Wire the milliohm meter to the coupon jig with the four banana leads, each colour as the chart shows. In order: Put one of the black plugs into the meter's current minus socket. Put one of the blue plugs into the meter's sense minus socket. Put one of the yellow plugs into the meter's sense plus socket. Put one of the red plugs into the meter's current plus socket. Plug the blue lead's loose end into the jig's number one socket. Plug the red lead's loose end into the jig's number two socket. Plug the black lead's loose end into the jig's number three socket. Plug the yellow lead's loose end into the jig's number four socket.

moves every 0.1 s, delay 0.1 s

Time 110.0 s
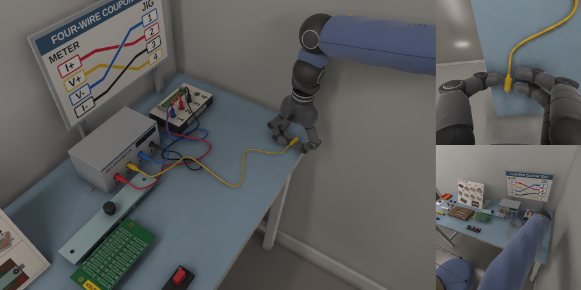C547 R555693424500600500426500567020t500478658i515521660m485521660e631576354

Rm500495500
Rt500503500i500495500m500495500
Rt500503500i500495500m500496500
Rt500503500
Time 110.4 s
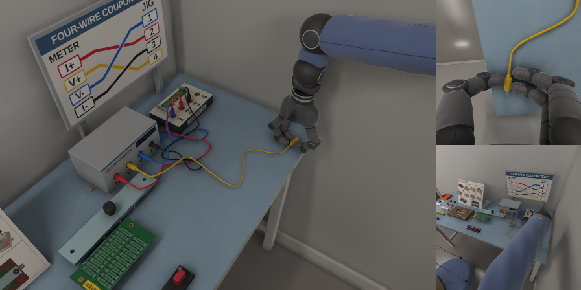C547 R555693424500600500425500567011t500482658i515516660m485515660e631576354

Rt500499500i500501500m500499500
Rt500501499i500499499m500498499
Rt500504498i500497499m500496499
Ri500496498m500495498
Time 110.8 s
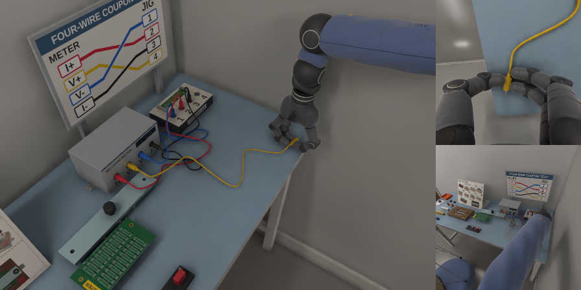C547 R555693424500600500425500567007t500484658i515513659m485513659e631576354

R500497498t500504498i500496499
R500494498t500504498
R499489499
R495482502501501501500m500496499
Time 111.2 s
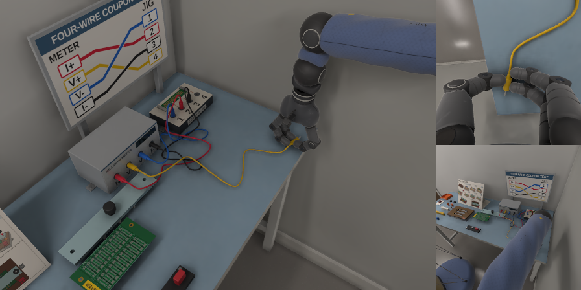C547 R555692424500600500425500567005t500484658i515512659m485513659e631576353

R489477506502503503500t500505498
R479476512504507509500i500496498m500495498
R471477518506511515500
R468480521506515519500
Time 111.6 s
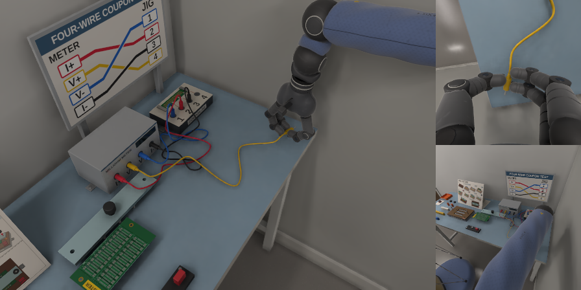C547 R547682430488599506433488573005t500485658i515512660m485513660e634574352

R466483521506517523500
R467487520505516524500
R470488520505516525500
R470490519504516526500
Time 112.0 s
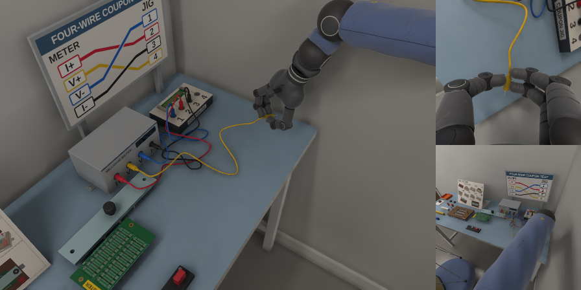C547 R534677438464592517456468584005t500485658i515512659m485513660e638573349

R471491518502515527500
R471492518501514528500
R471494517501513528500
R471495517500512528500e499512499
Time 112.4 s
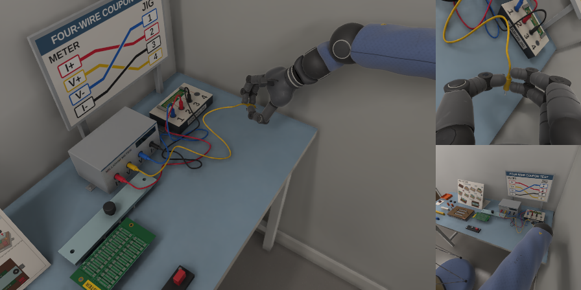C547 R519673448435570530494456589005t500485658i515512659m485513660e644575344

R471495518498511529500e492518504
R470495519497510529500
R469496519497509529500
R466496521497507530500
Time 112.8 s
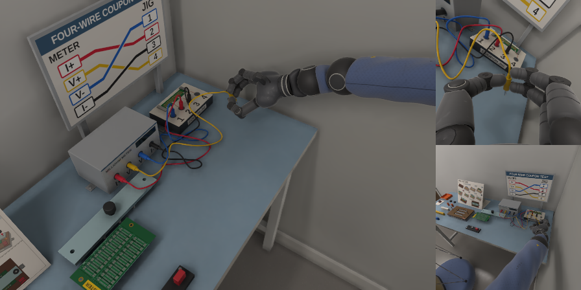C547 R505670457417541538524464590005t500485658i515512659m485513660e639584346

R465498521496506529500
R463498522496505527500
R463499522497504525500
R468500519498502520500
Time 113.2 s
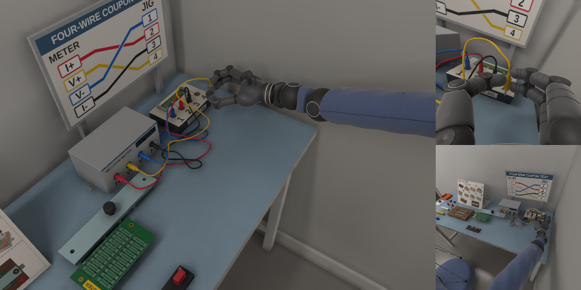C547 R490669467410510542539483590005t500485658i515512659m485513660e624606350

R476501514498501513500
R484500509499501507500
R490501504e482512504
R495499502
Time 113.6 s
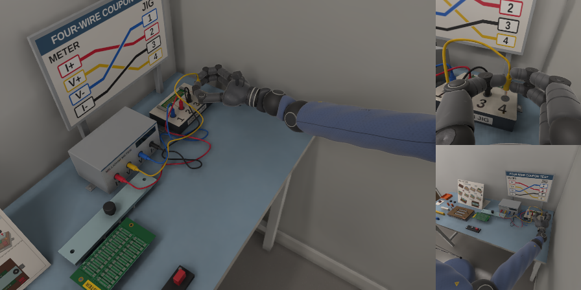C547 R483670472409500542542489590005t500485658i515512659m485513660e615615351

hold
hold
hold
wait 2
R501500499
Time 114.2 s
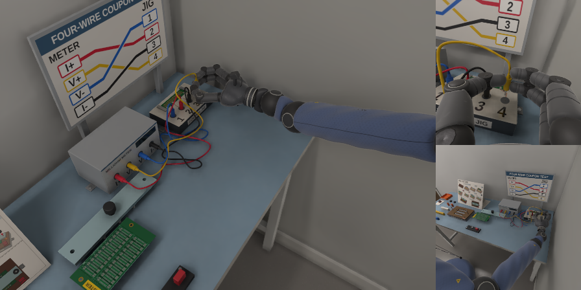C547 R481670473409500542542489590005t500485658i515512659m485513660e614616351

R503503499
R502504499
R501503500
R499503500
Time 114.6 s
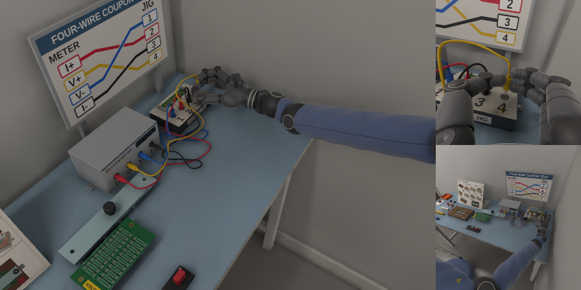C547 R482672473409500542542489590005t500485658i515512659m485513660e613616351

R498502500
R498502499
R499503499
R500503498499500500500
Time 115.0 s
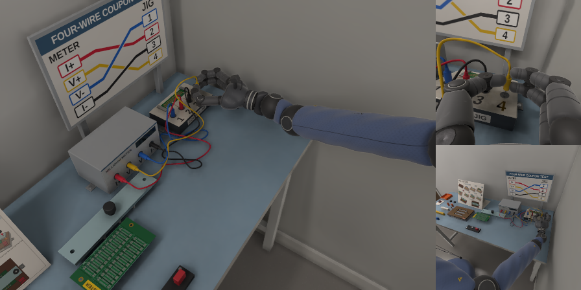C547 R482674473409500542542489590005t500485658i515512659m485512660e611618351

R500502498
hold
R500500498
hold
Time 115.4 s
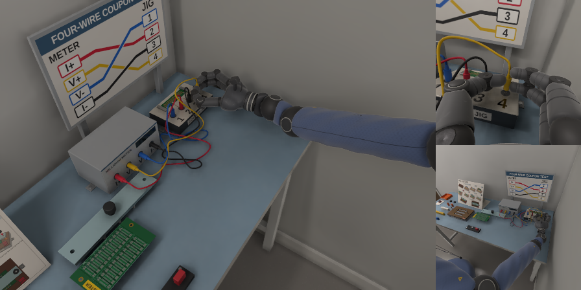C547 R482675473409500542542490590005t500485658i515512659m485513660e611619351

R500499499
hold
hold
Rt500507497i500495498m500494497
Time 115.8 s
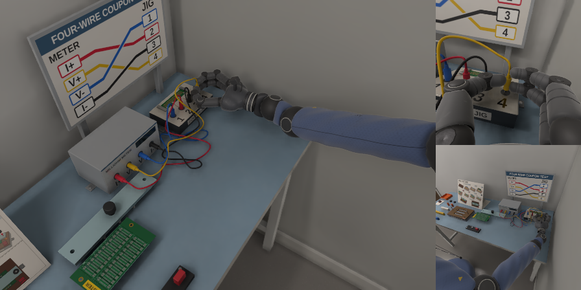C547 R482676473409501542542490590005t500485658i515512659m485512660e611619351

Rt500512493i500491495m500489494
R500500498t500516490i500487493m500485492
R500501498t500516490i500486493
R500502499t500516490
R500502499m500485492
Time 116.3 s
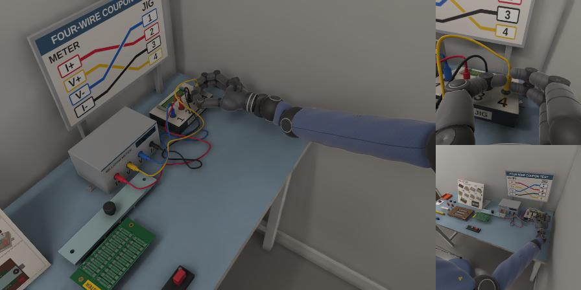C547 R482676473409501542542490590002t500486658i515511659m485512660e611619351

R500504498
R500505498
R500505498
R500505499t500515491i500488493m500486493
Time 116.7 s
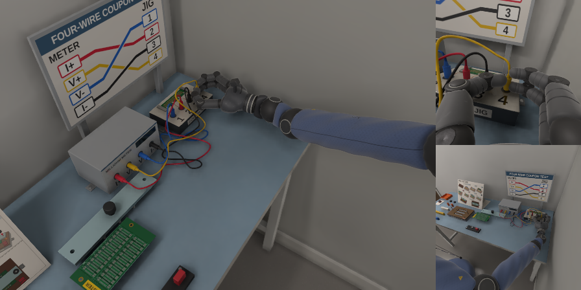C547 R482677473409500542542490590002t500486658i515510660m485512660e610620351

Rt500512493i500490495m500488494
Rt500510494i500492495m500490495
Rt500508496i500493497m500492496
Rt500506497i500495497m500494497
Rt500504498i500497498m500495498
Rt500503499i500497499m500496499
hold
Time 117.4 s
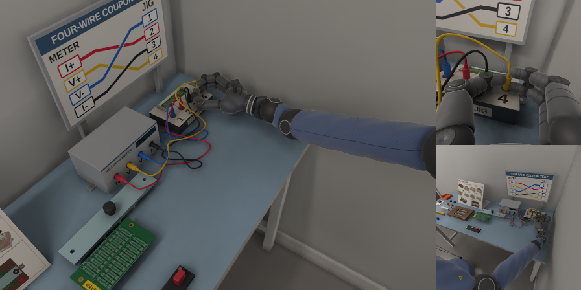C547 R482678473409500542542490590004t500485659i515511660m485512661e609621351

Rt500505498i500496498m500495498
hold
R500501498t500503498i500499498m500498498
R500499498t500499499i500504499m500503499
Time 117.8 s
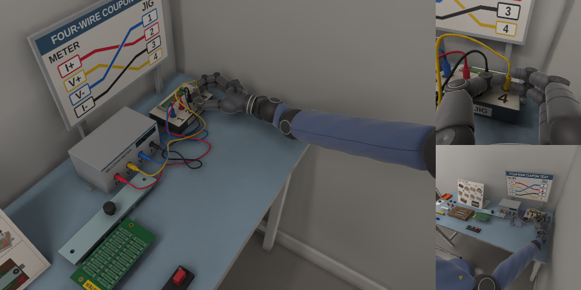C547 R482678473409501542542490590004t500485659i515511660m485512661e610621351

Rt500496500i500507500m500506499
R501498499t500495500
Rm500506500
R502498499t500495501i500503500m500507501
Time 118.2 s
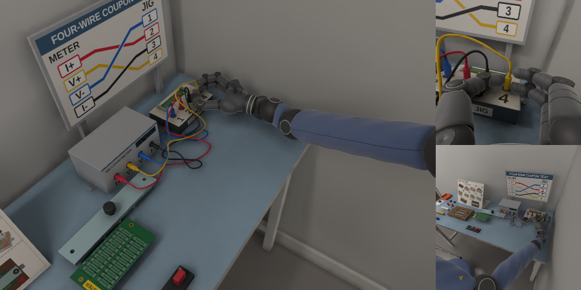C547 R482678473409501542542490590012t500481658i515517660m485515659e610620351

R505498497t500495501i500504500m500509501
R510497494t500497500m500509501
R518494490
R523489487t500498500i500503500m500506500e519490494
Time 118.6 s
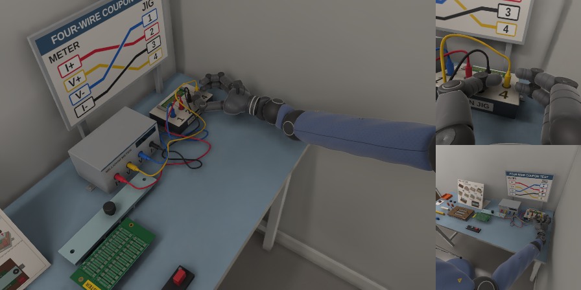C547 R485678472409501542542490590023t500477659i515521660m485524660e612620350

R524478485t500491500i500509500m500507500e525482494
R522467484m500505500e528477494
R519462484t500494500m500502500e528475494
R514464486e522477496
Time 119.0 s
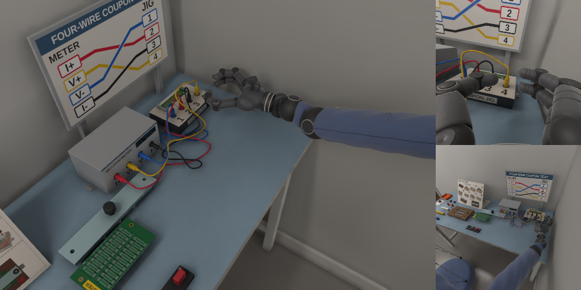C547 R496666465410501543542490590039t500469659i515530661m485531660e628608346

R511470489e516482497
R510476491e512486497
R507484494
R505490496
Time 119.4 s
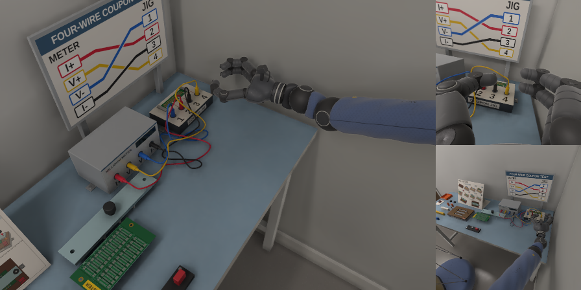C547 R500657462410501543542490590040t500468659i515530661m485531660e634601345

R502495496
hold
hold
hold
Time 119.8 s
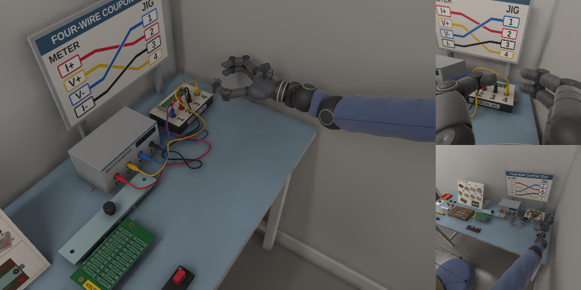C547 R501656461409501542542490590040t500468659i515530661m485531660e636599344

hold
hold
hold
hold
